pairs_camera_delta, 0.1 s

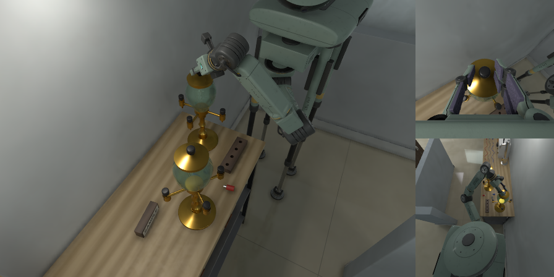R -25 -237 917, -36 -5 93, 87 -38 31, 40. Base. Camera 922, -1 -65 -76

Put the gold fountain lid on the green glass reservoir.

position x=+2 y=-2 z=-9 | base forward=+0 left=+0 turn_left=+0.0
